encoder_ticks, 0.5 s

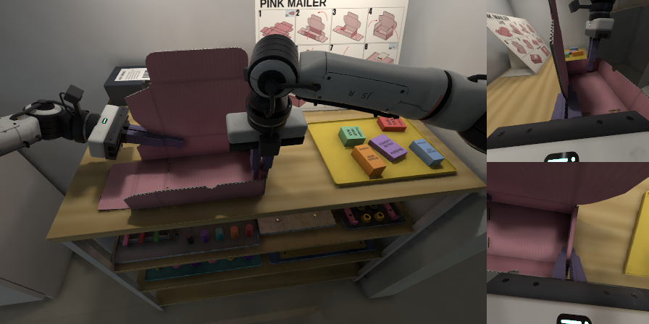R joints 83 28 -81 104 -102 95 -106, 462 -91 28, 13 -1 -99, 0 -100 1, 9. L joints 79 39 -100 60 -11 65 -100, 563 85 55, -2 -95 -31, -100 1 4, 3. Torso joints 257. Head -8 48. Camera 147 -11 424, 66 -9 -74, -14 -99 0
2992,2371,1127,3228,888,3132,840,9,2951,2489,909,2736,1925,2789,908,3,257,1958,2596

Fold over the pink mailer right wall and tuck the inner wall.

2983,2369,1116,3227,873,3124,844,7,2948,2485,909,2724,1924,2800,901,0,256,1957,2595
